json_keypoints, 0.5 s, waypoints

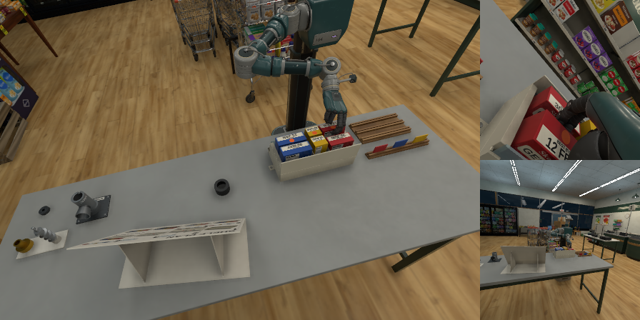R 575 -156 939, 27 -24 -93, 96 2 27, 42, tips 15 17 124, 24 74 125, 6 74 126, -10 43 56, -22 42 50. Base. Camera 1160 -576 1603, -63 5 -78, 21 97 -11
{"arm": {"points": [542.4, -127.3, 1050.4, 545.0, -157.1, 930.1, 604.5, -155.6, 947.0], "thumb": [15.0, 17.2, 124.4], "index": [23.8, 74.2, 125.4], "middle": [6.2, 74.0, 125.8], "ring": [-10.0, 43.1, 55.7], "little": [-21.9, 41.9, 50.5]}, "base": [0.0, 0.0, 0.000]}

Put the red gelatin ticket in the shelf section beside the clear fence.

{"arm": {"points": [544.7, -122.4, 1073.7, 542.9, -152.3, 952.2, 611.2, -150.6, 971.5], "thumb": [15.0, 14.3, 124.4], "index": [23.8, 79.4, 125.4], "middle": [6.2, 80.2, 125.8], "ring": [-9.9, 40.9, 61.9], "little": [-22.0, 40.7, 54.6]}, "base": [0.2, -0.2, 0.000]}
